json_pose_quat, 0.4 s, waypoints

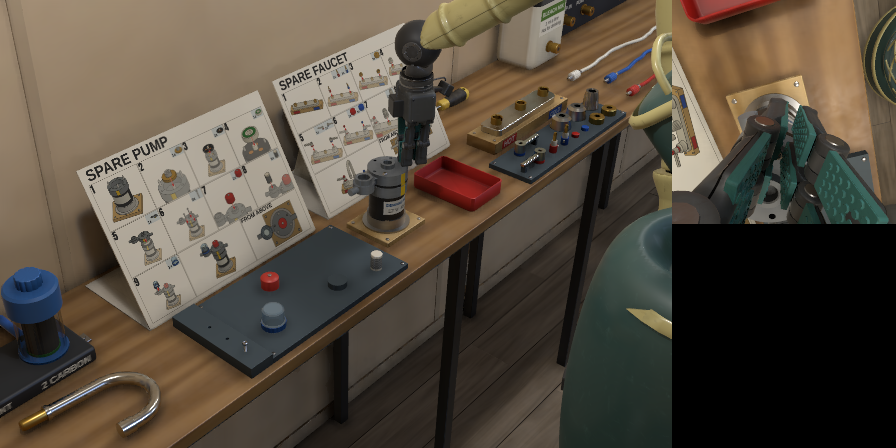R 623 -360 1017, 0 0 -100, -68 74 0, 7. Camera 28 1120 1910, 38 -74 -55, -89 -46 0
{"arm": {"position": [0.623, -0.360, 1.017], "rotation": [0.003, -0.363, 0.932, 0.000], "gripper": 0.007}}

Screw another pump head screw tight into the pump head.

{"arm": {"position": [0.621, -0.360, 1.016], "rotation": [-0.002, -0.363, 0.932, 0.000], "gripper": 0.022}}
